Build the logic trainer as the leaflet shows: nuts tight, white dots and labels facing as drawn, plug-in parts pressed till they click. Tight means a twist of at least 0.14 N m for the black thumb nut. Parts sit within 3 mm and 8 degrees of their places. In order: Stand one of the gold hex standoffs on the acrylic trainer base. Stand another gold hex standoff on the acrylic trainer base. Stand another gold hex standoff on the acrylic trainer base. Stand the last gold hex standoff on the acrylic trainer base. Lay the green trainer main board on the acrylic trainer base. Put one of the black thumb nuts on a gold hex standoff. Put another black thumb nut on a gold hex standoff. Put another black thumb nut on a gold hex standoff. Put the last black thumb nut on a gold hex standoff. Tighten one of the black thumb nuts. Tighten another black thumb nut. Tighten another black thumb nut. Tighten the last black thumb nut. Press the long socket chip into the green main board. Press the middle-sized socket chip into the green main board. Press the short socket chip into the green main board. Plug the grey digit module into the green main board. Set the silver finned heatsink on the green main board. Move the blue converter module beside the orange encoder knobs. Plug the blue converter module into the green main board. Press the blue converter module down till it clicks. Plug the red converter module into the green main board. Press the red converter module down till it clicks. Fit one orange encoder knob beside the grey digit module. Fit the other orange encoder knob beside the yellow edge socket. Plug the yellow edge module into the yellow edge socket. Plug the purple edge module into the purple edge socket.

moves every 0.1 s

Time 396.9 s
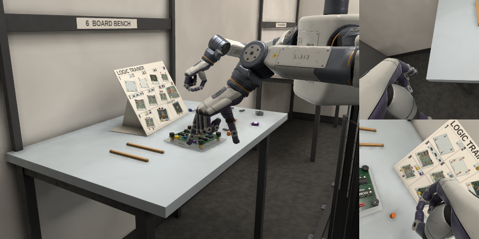C515 R514564600500600500400500498000t517540605i520552607m506544566r490542558l479541553e595527662 L518564445500600499600500502071t515512623i515396624m507456574r490459566l479461560e601514386

Rt502512493i502488492m500500501
Rt502511494i502490493m500500497r500501497l500501498 B500500498
Rt501505497i501495497r500501497 B500500491
Rt501500500i501500500m500500497 B500500483
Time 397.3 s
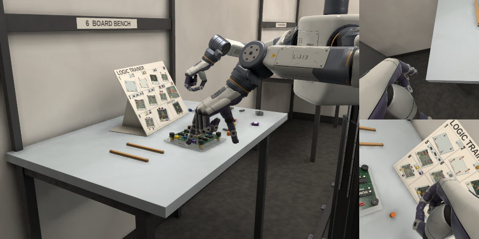C515 R515564601500600500400500498000t517541604i520551607m506544564r490542557l479541552e596527663 L517564446500600500600500501071t515512623i515396624m507456574r490459566l479461560e599514386

Rt501498501i500501501m500501498r499501498l500501499 B500500474
Ri498502500m500501501r500500501l500500501 B500500466
Rt500499500m500500503r500499502 B500500457
Rt500503498i500497498m500499504r500499503l501499503 B500500450
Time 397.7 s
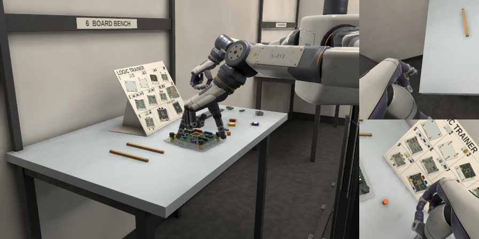C515 R523564613500600500400500508000t518539605i520553607m506545565r490542557l478541552e610527666 L510564458501600500600499491071t515512623i515396624m507456574r490459566l479461560e586514390

Rt501510495i502491495 B500500444
Rt502514492i503487492m500500499r500501500l501500500 B500500437
Rt502511494i503490494m500500497r500501497l500501498 B500500431
Rt501505497i502495497 B500500426
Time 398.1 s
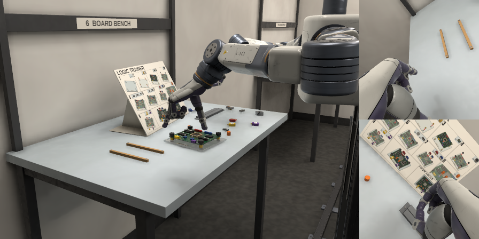C515 R541564631500600500404500526000t517541604i519551606m507544565r490543558l479541553e636527668 L500564482501600499596499473071t515512623i515396624m507456574r490459566l479461560e562514401

Rt501500500i501500500m500500497l500500498 B500500423
Rt500498501i500502501m500501498r500501498l500500498 B500500420
Rm500501501r500500501l500500501 B500500417
Rt500499500m500500503r500499502l500499502 B500500416
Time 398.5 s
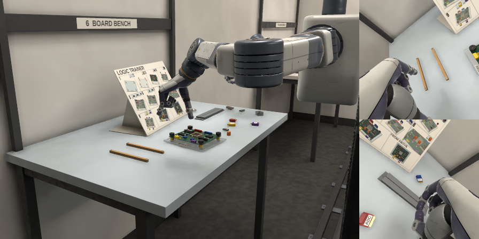C515 R568564650500600500412500548000t518539605i520553607m507544563r490543556l478542551e669527663 L493564515500600499587499451071t515512623i515396624m507456574r490459566l479461560e535514422

Rt500503498i500497498m500499504r500499504l501499503 B500500416
Rt501509495i501491494r500499502 B500500417
Rt502513492i503487491m500501500r499500500l501500500 B500500418
Rt502510494i502491494m500500497r500501497l500501498 B500500421
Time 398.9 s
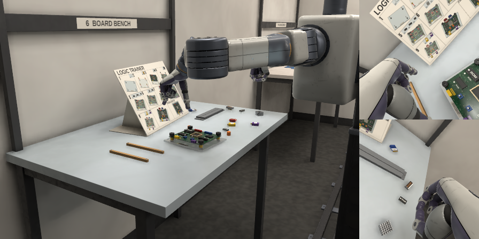C515 R601564663500600500427500568000t517541604i520551606m507544566r490542559l479541554e702527650 L495564550500600499573499431071t515512623i515396624m507456574r490459566l479461560e512514450

Rt501505497i501496497m500500497 B500500424
Rt501500500i501500500m500500497l500501498 B500500430
Rt500498501i500502501m500501498r499501498 B500500434
Rm500501501r499500501l500500501 B500500439
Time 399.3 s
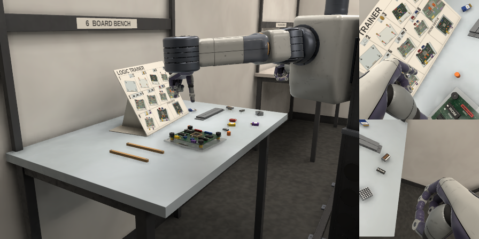C515 R631564667500600500443500582000t517540604i520552607m507544562r490543556l478542551e727527633 L504564579500600499556499417071t515512623i515396624m507456574r490459566l479461560e498514477

Rm500500503r500499502l500499502 B500500446
Rt501505497i501494497m500499504r500499503l501499503 B500500453
Rt502512493i503489492l501499501 B500500461
Rt502513492i502488491m500500499r500500499l500500499 B500500468
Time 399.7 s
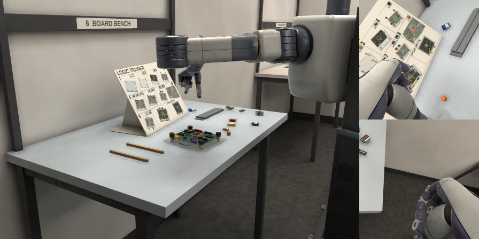C515 R652564666500600500456500590000t517541604i520551606m507544566r490542559l479541554e742527618 L513564598500600499544499410071t515512623i515396624m507456574r490459566l479461560e493514498

Rt501507496i501493496m500500497r500501497l500501498 B500500477
Rt501502499i501498499l500501498 B500500485
Rt500498501i500502501m500500497r500501498l500501498
Rm500501500r500500499l501500500
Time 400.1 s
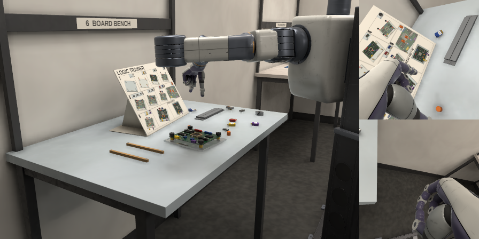C515 R659564665500600500460500592000t517540604i520552607m507544563r490543556l478542551e746527613 L517563604500600499539499408071t515512623i515396624m507456574r490459566l479461560e492514505

Rm500500502r500499502l501499502
Rt500502499i500498499m500500504r500499503l501499503
Rt501508495i501492495r500499503
Rt502513492i502488491m500500501r500500501l500500501
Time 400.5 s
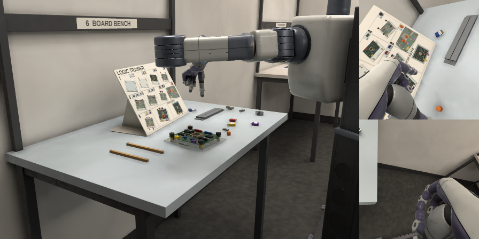C515 R658564665500600500460500592000t517541604i521551606m507544566r490542559l479541553e746527613 L516564603500600499539500408071t515512623i515396624m507456574r490459566l479461560e492514504

Rt502510495i501491494m500500497r500501498l500501498
Rt501505498i499496498
Rt502500500i501500500r500501497
Rt501498501i500502501m500501498l500501498
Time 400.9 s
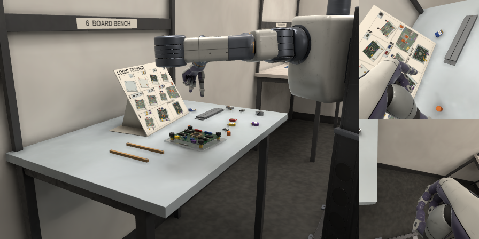C515 R658564665500600500460500592000t517541604i520551606m507544563r490543557l478542552e746527613 L516564603500600499539500408071t515512623i515396624m507456574r490459566l479461560e492514504

Rt501498501m500500501r499500500l500499500
Rm500500503r500499502l501499502
Rt501502499i501497499m500499504r500499504l501498503
Rt501509495i501491495r500499502
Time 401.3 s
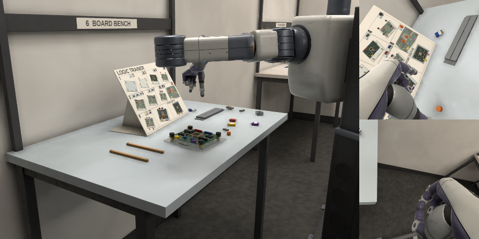C515 R658564665500600500460500592000t517539605i520552607m507544565r490542558l479541553e746527613 L516564603500600499539500408071t515512623i515396624m507456574r490459566l479461560e492514504

Rt502513492i503488492m500501500l500501500 Lt500496501i500502501
Rt502509494i501492494m500500497r500501497l500501498 L505502505t500484501i500512501
Rt501504498i500497498m500500497 L513505513t500484499
Rt501499500i501501500m500500497l500501498 L523509524500498500500t500487496i500511496
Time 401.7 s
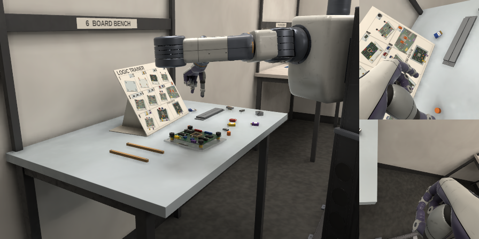C515 R658564664500600500460500592000t516541604i520551606m507544564r490542557l478541552e746527613 L519564605500600500539500408052t515499624i515407626m507456574r490459566l479461560e491514508

Rt501498501i500503501m500501499r500501499 L530513533500496500500t500490490i500510488
Ri499502501m500500502r500500501l500500501 L535515538500495500500t501489485i501512483
Rm500500504r500499502l501499502 L538516540501495500500t501490487i501510487
Rt501507496i501494496m500499504r500499503l501499503 L539515540501495501500t501488492i501510494e513514565
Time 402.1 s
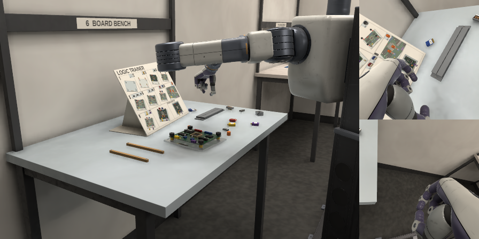C515 R658564665500600500460500592000t517539605i520553607m507544565r490542557l478541552e746527613 L532570620500600500545500411031t516485609i516422609m507456574r490459566l479461560e492521531

Rt502513493i502488492m500500501r500500501l501499501 L539515540501494501500t501490497i501510498e518513564
Rt502513493i502488492m500500498r500501499l500500499 L538515540501494501500t501495499i501506499e523514561
Rt501507496i500493496m500500497r500501497 L538516540501494500500i500504500e528515557
Rt501502499i501498499m500500497l500501498 L538515540501494500500t500501500i500502500e532514554
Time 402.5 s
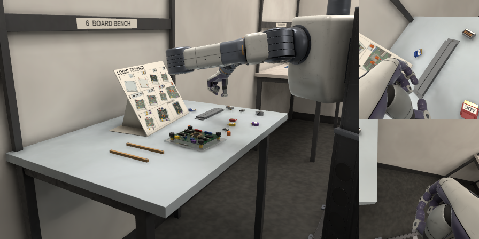C515 R658564665500600500460500592000t517541604i521551606m507544565r490543557l478541552e746527613 L547576637499600501552501415018t517476606i517431607m507456574r490459566l479461560e500526556

Rt500498501i499502501m500500497r499501498l500501498 L538515540501493500500e536514551
Rm500501500r499500500l500501500 L538516540501493501500e539513548
Rm500500503r500499502l501499502 L539516540501494501500t500497499i501504499m500500499r500500499l500500499e542511544
Rt501503498i501497498m500500504r500498503l501499503 L538516540501495501500t500499500i500501500m500500501r500500501l501500500e545511540
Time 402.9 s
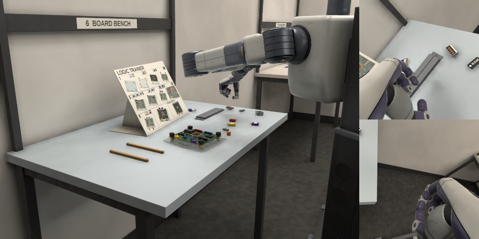C515 R658564665500600500460500592000t517540605i520553607m507545564r490543557l478542552e746527613 L563583653498600501560502420017t517476606i517433607m507456574r490459565l478461559e516531576

Rt502509494i502491494r500499502 L539516540501495500500t500496499i500503499m500500499r500500499l500500499e548510537
Rt502513492i502487491m499500500r500501500l500501500 L536518538502495500500t500499500i499498500m500500501r500500501l500500501e548510532
Rt501509495i502491495m500500497r500501497l500501498 L534519536502495500500e548509527
Rt501504498i502496498 L526521528501496501500i500498501
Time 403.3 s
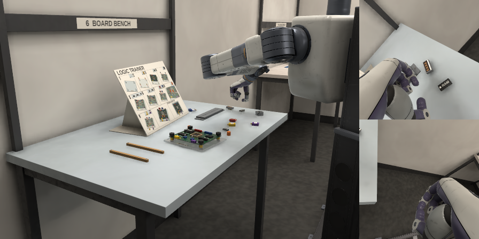C515 R658564665500600500460500592000t517541604i519551606m506544565r490543558l478542553e746527613 L578590670498600502566503425014t517474606i517433607m507456574r490460566l478461560e535535590

Rt501499500i501500500m500500497r500501498l500501498 L516521517
Rt500498501i500502501m500501499l500500499 L507516508501499500500
Rm500500502r500500501l501499501 L501507503
Ri499500500m500500504r500499503l501498502
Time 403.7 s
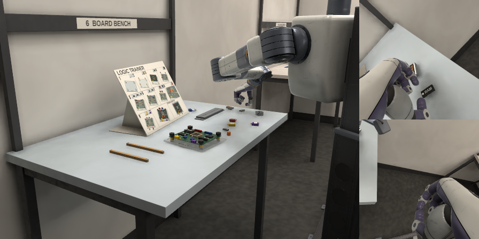C515 R658564665500600500460500592000t517539605i520553607m506545563r490543556l478542551e746527613 L582596674497600503567504426015t517474606i518433608m507456574r490460566l478461560e543538593

Rt501507497i501493496m500499504l501499503
Rt502513493i503488492m500500501l500500501
Rt502513492i502489492m500500498r500500499l500501499 L500502500500499500500
Rt501507496i501493496m500500497r500501497l500501498 L498507503500498500500
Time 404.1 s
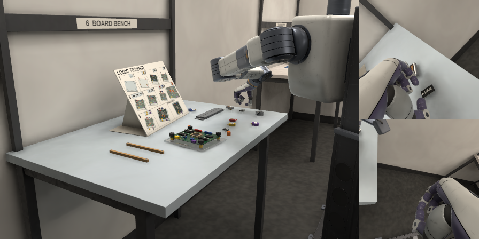C515 R659564665500600500460500592000t517541604i519551606m506544566r490542559l478541553e746527613 L582596674498600503568504426015t517474606i518433608m507456574r490460566l478461560e543538593

Rt501502499i501498499m500500497l500501498 L498511505500497500500
Rt500498501i500502501m500500497r500501498l500501498 L498514505500497500500
Ri500502501m500501500r499500500l501500500 L498515504500498500500
Rm500500503r500499502l501499502 L499515502500499500500
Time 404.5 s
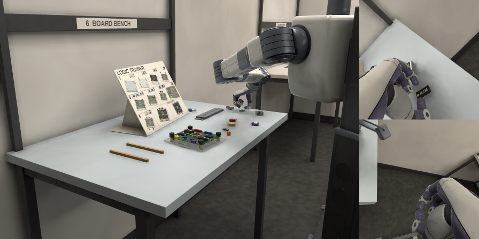C515 R659564665500600500460500592000t517540605i520553607m506544562r490543556l478542551e746527613 L581601676498600502570503429015t517474606i518433608m507456574r490460566l478461560e546541593

Rt501503498i501497498m500500504r500498503l501498503 L499513500
Rt502509494i502491494r500499502l500499502 L500508499
Rt502513492i502488492m499500500r499500500l500501500
Rt502509495i503492495m500500497r500501497l500501498
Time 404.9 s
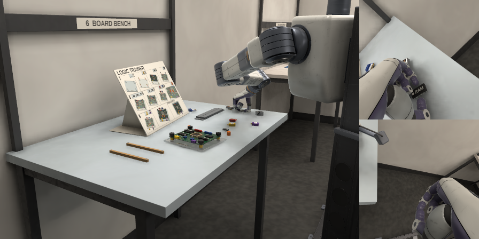C515 R658564665500600500460500592000t517541604i519551606m506544566r490542559l478541553e746527613 L581605676498600502570503429015t517474606i518433608m507456574r490460566l478461560e547543593

Rt501504498i502496498
Rt500499500i500501500m500500497l500501498 Lt500498500i500503500
Rt500498501i500502501m500501499r500501499 Lt500495500i500505500
Rt500498501i499502501m500500502r500500501l501500501 Li500505500
